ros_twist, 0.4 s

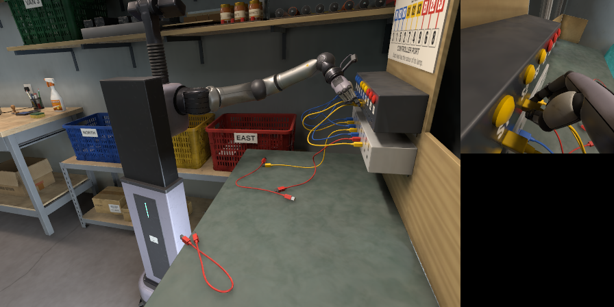R 225 -722 297, 9 -61 -79, -99 -16 1, 1, tips 9 30 103, 13 51 105, 5 38 53, -9 36 47. Base. Camera -776 -795 521, 79 48 -39, 49 -87 -7

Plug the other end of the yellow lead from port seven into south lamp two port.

twist: {linear: {x: -0.006, y: 0.009, z: 0.005}, angular: {x: 0.00, y: 0.00, z: 0.00}}
gripper: {position: 0.005}
thumb: {thumb_x: -0.022, thumb_y: -0.091, thumb_z: 0.049}
index: {index_x: -0.021, index_y: 0.096, index_z: 0.059}
middle: {middle_x: 0.000, middle_y: 0.000, middle_z: 0.000}
ring: {ring_x: 0.000, ring_y: 0.000, ring_z: 0.000}
cmd_vel: {linear: {x: 0.000, y: 0.000}, angular: {z: 0.000}}
